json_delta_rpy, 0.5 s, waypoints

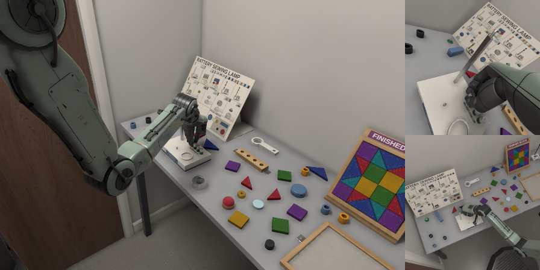R 633 130 62, 1 3 -100, 95 31 2, 3, tips 19 44 148, 31 67 150, 8 65 149, -13 52 68. Base. Camera -83 -489 704, 66 52 -54, 63 -78 2

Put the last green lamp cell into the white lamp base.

{"arm": {"position": {"x": 0.0, "y": 0.0, "z": -10.0}, "rotation": {"roll": 0.0, "pitch": -0.1, "yaw": -0.1}, "grip": 0.00, "thumb": {"thumb_x": 0.3, "thumb_y": 7.4, "thumb_z": -2.0}, "index": {"index_x": -1.3, "index_y": -5.4, "index_z": -1.7}, "middle": {"middle_x": 0.0, "middle_y": -2.6, "middle_z": -0.7}, "ring": {"ring_x": 0.0, "ring_y": 0.1, "ring_z": 0.0}}, "base": {"forward": -0.8, "left": 0.0, "turn_left": 0.0}}
